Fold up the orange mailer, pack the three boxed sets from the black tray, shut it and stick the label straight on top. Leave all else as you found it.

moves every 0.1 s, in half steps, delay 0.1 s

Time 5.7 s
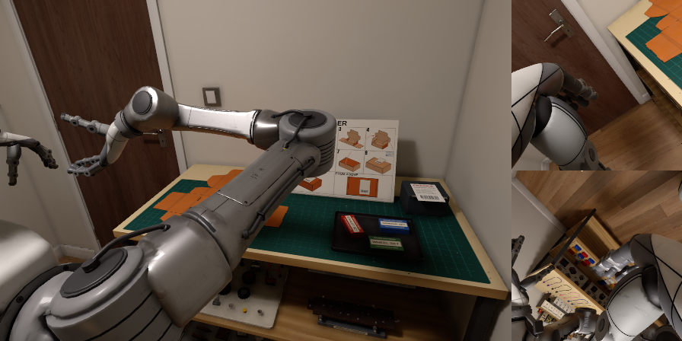C524 R396542423408470524466593486104t509490633i525612635m506613635r489613631e529549378 L331581455501600500470500404104t509510633i525388635m507387635r489387631e266576380

R609450636375572596500
R635486640377574597500
R656520635380574596500
R668554620384574595500e529546470
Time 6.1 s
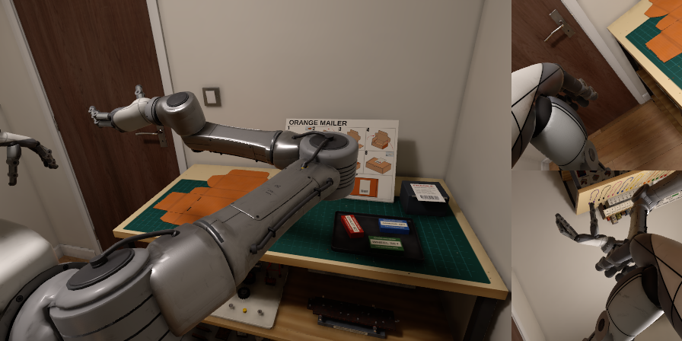C524 R423534455463479591407518467104t509490633i525612635m506613635r489613631e537557372 L331581455501600500470500404104t509510633i525388635m507387635r489387631e266576380

R670580595392576592500
R667604567400578586500
R659612536407580580500
R644618506413578573500
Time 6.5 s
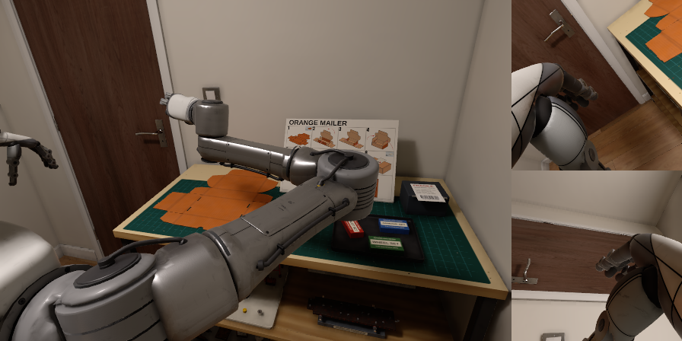C524 R459555474508546588418453532104t509490633i525612635m506613635r489613631e542563365 L331581455500600500470500404104t509510633i525388635m507387635r489387631e266576380

R630616480421576563500e518518479
R612614458428574553500
R596604444434570545500
R580592435439564536500
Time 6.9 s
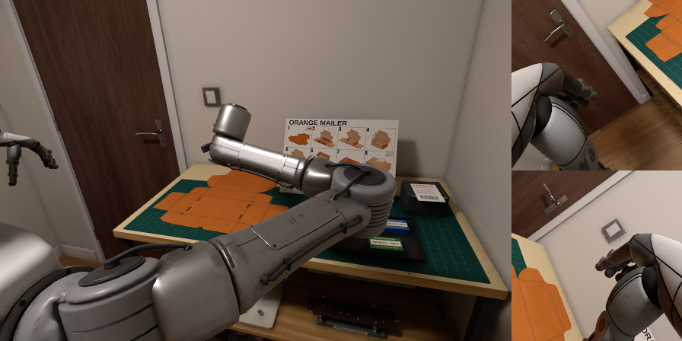C524 R485582467512590541474462589104t509490633i525612635m506613635r489613631e546566360 L331581455500600500470500404104t509510633i525388635m507387635r489387631e266576380

R565578429446558528500e507506486
R553564427452550521500e505510491
R541552432459542515500
R533542442464534511500
